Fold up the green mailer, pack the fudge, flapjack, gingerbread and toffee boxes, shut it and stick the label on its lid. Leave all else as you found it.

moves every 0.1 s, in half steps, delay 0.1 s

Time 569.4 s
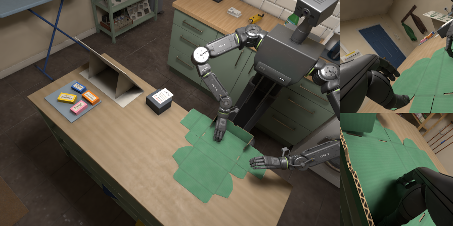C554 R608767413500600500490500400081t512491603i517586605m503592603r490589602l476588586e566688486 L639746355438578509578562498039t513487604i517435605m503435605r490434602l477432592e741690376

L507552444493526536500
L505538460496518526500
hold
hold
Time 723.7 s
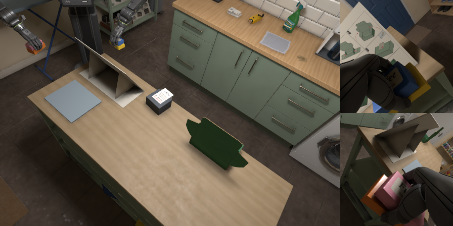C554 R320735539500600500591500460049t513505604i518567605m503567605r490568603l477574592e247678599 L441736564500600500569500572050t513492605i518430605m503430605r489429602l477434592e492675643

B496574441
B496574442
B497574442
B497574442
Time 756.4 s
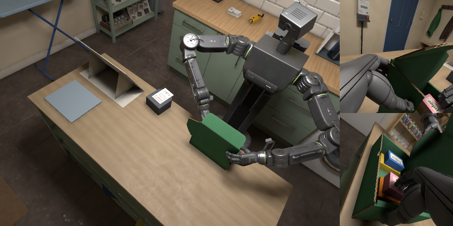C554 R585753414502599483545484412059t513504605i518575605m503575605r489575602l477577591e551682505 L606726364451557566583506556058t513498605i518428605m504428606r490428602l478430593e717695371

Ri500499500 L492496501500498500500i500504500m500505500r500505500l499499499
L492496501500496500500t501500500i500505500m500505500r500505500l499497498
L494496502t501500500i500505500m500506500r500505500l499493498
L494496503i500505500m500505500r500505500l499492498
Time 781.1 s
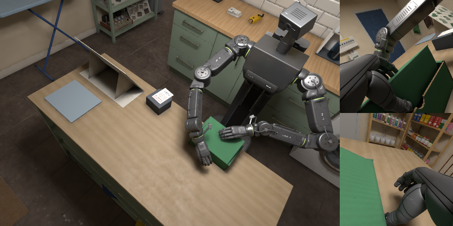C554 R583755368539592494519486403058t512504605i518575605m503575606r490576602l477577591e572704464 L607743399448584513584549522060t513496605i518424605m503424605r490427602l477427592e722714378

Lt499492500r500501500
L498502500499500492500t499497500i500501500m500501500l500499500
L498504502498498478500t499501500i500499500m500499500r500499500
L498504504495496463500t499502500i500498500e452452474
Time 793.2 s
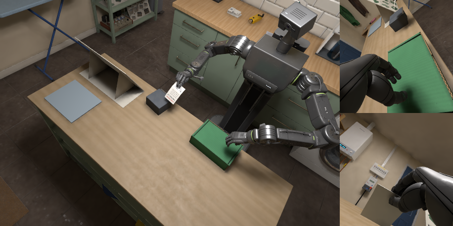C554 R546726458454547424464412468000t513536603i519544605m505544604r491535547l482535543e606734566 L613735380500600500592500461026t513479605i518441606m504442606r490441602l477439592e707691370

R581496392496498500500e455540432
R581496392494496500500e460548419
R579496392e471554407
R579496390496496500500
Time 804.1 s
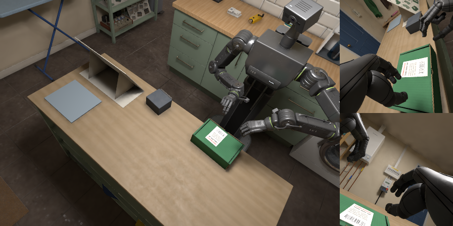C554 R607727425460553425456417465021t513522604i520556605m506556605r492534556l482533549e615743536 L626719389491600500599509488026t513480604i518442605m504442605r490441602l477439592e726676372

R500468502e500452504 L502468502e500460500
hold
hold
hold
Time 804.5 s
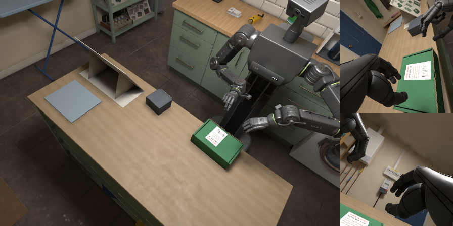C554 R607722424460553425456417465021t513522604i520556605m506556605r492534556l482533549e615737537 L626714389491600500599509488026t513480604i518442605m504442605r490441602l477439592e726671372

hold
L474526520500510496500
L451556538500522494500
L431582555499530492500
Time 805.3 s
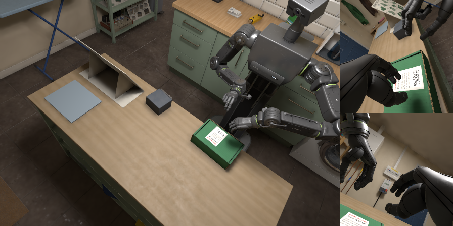C554 R607722424460553425456417465021t513522604i520556605m506556605r492534556l482533549e615737537 L613730399498600501595502468026t513480604i518442605m504442605r490441602l477439592e704680371

L454586542
L472576528
L482564519
L491550511
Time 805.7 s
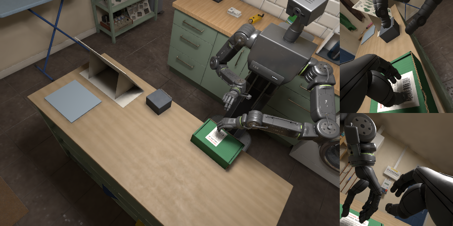C554 R607722425460553425456417465021t513522604i520556605m506556605r492534556l482533549e615737537 L605744406500600501591500459026t513480604i518442605m504442605r490441602l477439592e695686374

L496536506
L500522504
hold
hold
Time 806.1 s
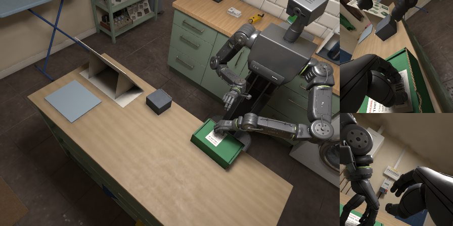C554 R607722425460553425456417465021t513522604i520556605m506556605r492534556l482533549e615737537 L604749407500600501591501459026t512481604i518442605m504442605r490441602l477439592e694688375

Li500499500
Lt500499500m500499501
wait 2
L502494500t501505500i500492500m500491501r500494500l500494500
L504482500t501513500i500484500m500485501r500488500l500488500
L508466497t501519500i500478499m500479500r500485500l500486499
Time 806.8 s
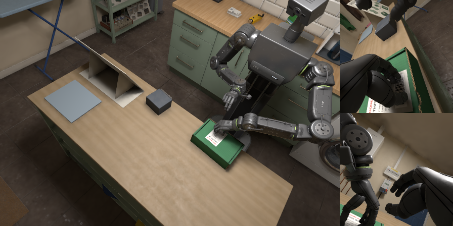C554 R607722424460553425456417465021t513522604i520556605m506556605r492534556l482533549e615737537 L604748406500600500591500459037t513485604i518435605m503435606r490436602l477433592e694688375

L517450491t500512500i500488500r500489500l500490499
L534434481i500497500m500495499
L549424470m500502500
L564424457500492502500t500499500i500503500e576452482
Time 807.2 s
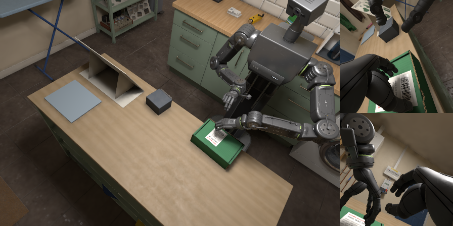C554 R607722425460553425456417465021t513522604i520556605m506556605r492534556l482533549e615737537 L608739404500600500591500460061t513497604i518424605m503423605r490425602l477423591e700683373

L572426450502484504500
L581432444502474506500i500501500
L585436445503466508500
L585440443503462508500
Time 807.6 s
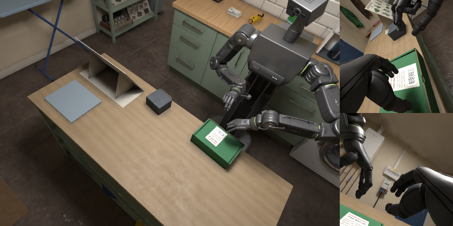C554 R607722424460553425456417465021t513522604i520556605m506556605r492534556l482533549e615737537 L620728395496600501596504471058t513496604i518425605m503425605r490425602l477423591e716677371

L581444444503464510500
L559460461503474506500
L534478479
hold
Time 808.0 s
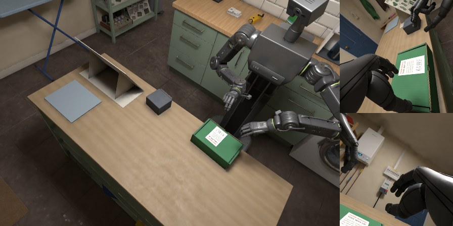C554 R608722424460553425456417465021t513522604i520556605m506556605r492534556l482533549e615737537 L630721388491600502599509487058t513496604i518425605m503425605r490425602l477423591e730674373

L502498498500498500500
L500498502
hold
hold
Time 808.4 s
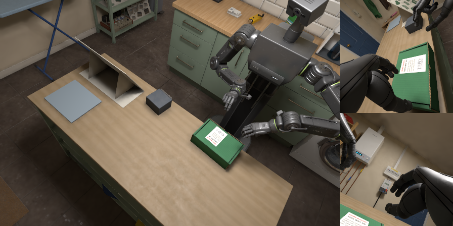C554 R607722424460553425456417465021t513522604i520556605m506556605r492534556l482533549e615737536 L631721387491600502599509488058t513496604i518425605m503425605r490425602l477423591e731673373

hold
L464514503498508498500t500497500i500504500m500503500r500503500l500503501
L425530506498518494500t500491500i500509500m500508500r500509500l500508501
L395544507499524492500t500488500i500513500m500512500r500512500l500512500e377520480
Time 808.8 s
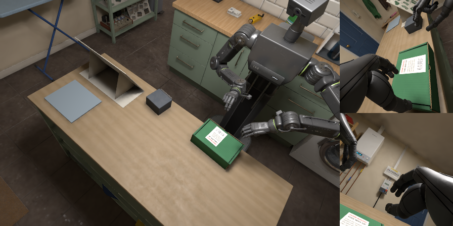C554 R608722425460553425456417465021t513522604i520556605m506556605r492534556l482533549e615737537 L627723387492600502598508484052t513493604i518429605m503428605r490428602l477427592e726675372

L383550509497528492500t500488500i500512500m500512500r500512500l500511500e365520487
L381550510497528494500t500499500i500501500m500501500r500505500l500505499
L383550511497528494500t500493499i500503500m500501500r500505500l500504500
L391552513497526494500t500498500i500503500m500504500
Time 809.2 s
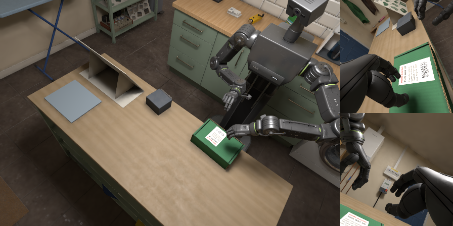C554 R607722424460553425456417465021t513522604i520556605m506556605r492534556l482533549e615737537 L608731388498600502595503469036t513484604i518437605m503436605r490439602l477437592e704678371

L403556514496522496500t500496500i500504500m500505500r500502500
L420562516i500501500m500501500
L440564517498508500500t500491498i500505499m500501499
L461560515t500498500i500501500m500501500
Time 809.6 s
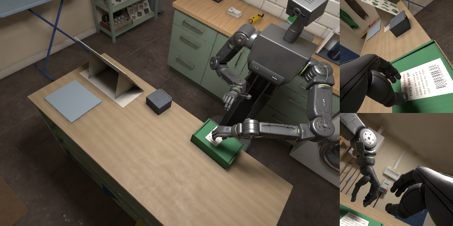C554 R607722425460553425456417465021t513522604i520556605m506556605r492534556l482533549e615737537 L594740390501600501592500460026t513479604i518442605m503440605r490441602l477439592e687684375

L477550510t500493498i500504499m500504499
L489540507t500504501i500498501m500501501
L496532504
hold
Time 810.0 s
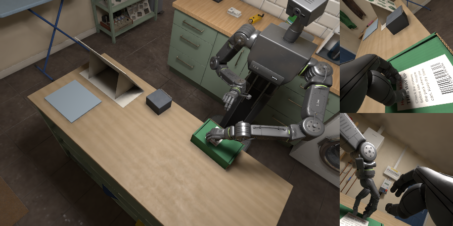C554 R607722425460553425456417465021t513522604i520556605m506556605r492534556l482533549e615737537 L591748392500600501591500459024t513478604i518442605m503442605r490441602l477439592e684688378

L500510502i500499500
L502508500m500499500
L500508498m500498500
L498506496i500498500
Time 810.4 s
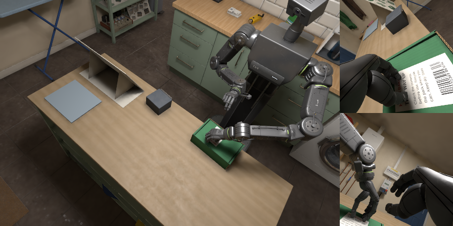C554 R607722425460553425456417465021t513522604i520556605m506556605r492534556l482533549e615737537 L591748392500600501591501459025t513480604i518443605m503443605r490441602l477439592e683689378

L495506492t499500500m500498501
L493506489m500498501
L493506489i500498500
hold
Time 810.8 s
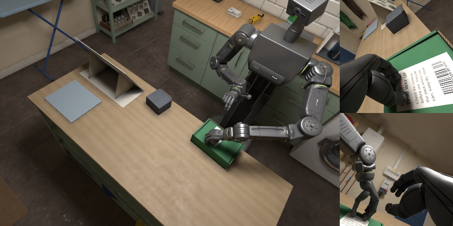C554 R607722425460553425456417465021t513522604i520556605m506556605r492534556l482533549e615737536 L590748391500600501591500459026t514480604i518442605m504442605r490441602l477439592e682689379

hold
Lt497500500m499497501
hold
L500506498t496499500i500499501
Lm500498501
Lt495499500
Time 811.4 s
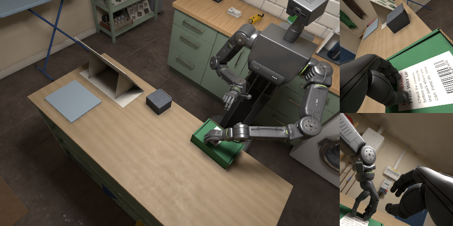C554 R607722425460553425456417465021t513522604i520556605m506556605r492534556l482533549e615737536 L589748390500600501591500459026t513480604i518441605m503441605r490441602l477439592e682689379

Li499498501
hold
Lt498500500m500499501
Lt499501500i499498500
Lt500501500
hold
Lt501501500i500498500
hold
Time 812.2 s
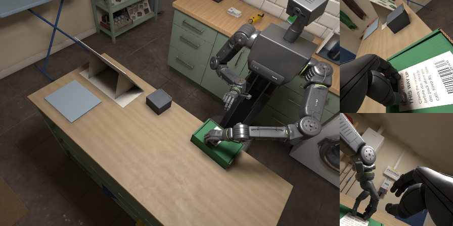C554 R607722425460553425456417465021t513522604i520556605m506556605r492534556l482533549e615737536 L589748390500600501591501459026t511480604i517441605m503441605r490441602l477439592e682689379

Lt501501500
Lt502501501
L502500498t502507500i500492500m500493500r500494500l500494500e500490498
L502488500t502515500i500484500m500485500r500489500l500491500
R502500500 L510470497t502523499i500478499m500479500r500487500l500487500
L527450494t501515499i500485499m500483499r500489500
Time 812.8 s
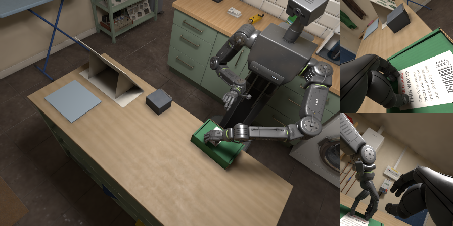C554 R607722424460553425456417465021t513522604i520556605m506556605r492534556l482533549e615737537 L589747390500600500591500459053t513492605i517427605m503428606r490431602l477430592e682687378

R504498502 L549434488t500505500i500497500m500495500
L570422480t499498501i500504501m500503500l500498499
L588422477500494502500t499497501
L604428482502484504500t500498500
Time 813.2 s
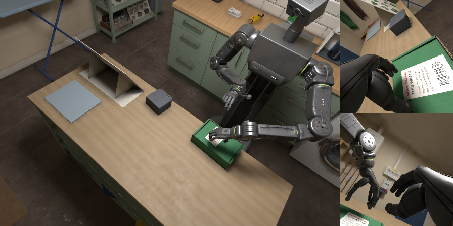C554 R607722425460553425456417465021t513522604i520556605m506556605r492534556l482533549e615737537 L598736387499600500592501460061t512497605i517424606m503424605r490425602l477426592e692682373

L615438489503474506500
L623444496503468508500e641462489
L625446498503466508500
L624448500505464508500
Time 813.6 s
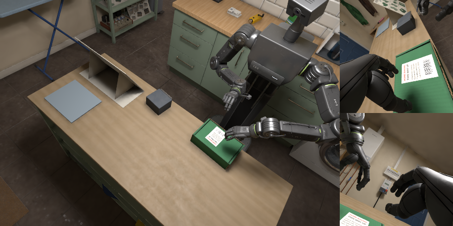C554 R608722424460553425456417465021t513522604i520556605m506556605r492534556l482533549e615737537 L617726385495600500597505475059t513496604i517425606m503425605r490425602l477427592e715676371

L602456502503470506500
L566472503
L532486503
L510494501502498500500
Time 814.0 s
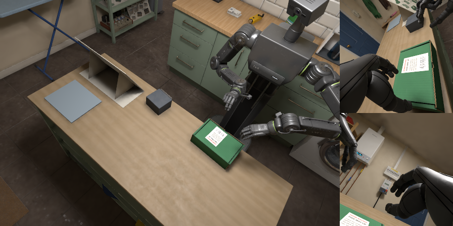C554 R608722424460553425456417465021t513522604i520556605m506556605r492534556l482533549e615737536 L630721385491600501599509487059t513496604i517425606m503425605r490425602l477427592e730673373

hold
hold
hold
hold
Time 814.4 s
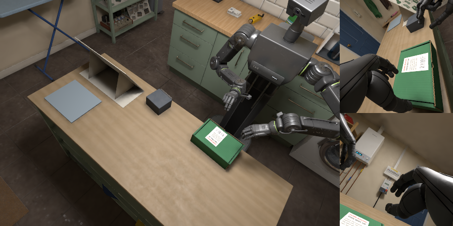C554 R608722424460553425456417465021t513522604i520556605m506556605r492534556l482533549e615737536 L630721384491600501599509488059t513496604i517425606m503425605r490425602l477427592e730673373

hold
hold
R500498504
hold
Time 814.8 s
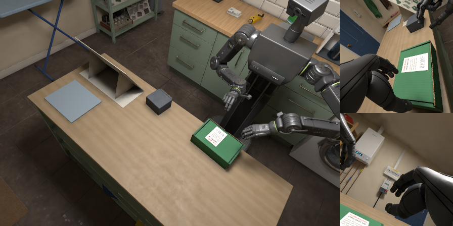C554 R608722424460553425456417465021t513522604i520556605m506556605r492534556l482533549e615737536 L630721384491600502599509488059t513496604i517425606m503425605r490425602l477427592e730673373

hold
hold
hold
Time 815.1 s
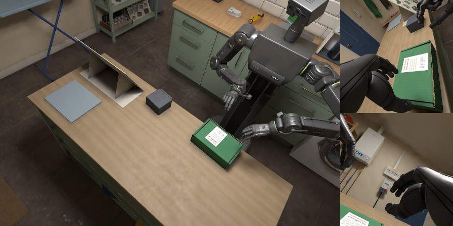C554 R608722425460553425456417465021t513522604i520556605m506556605r492534556l482533549e615737537 L630721384491600502599509488059t513496604i517425606m503425605r490425602l477427592e730673373

R500500502
done
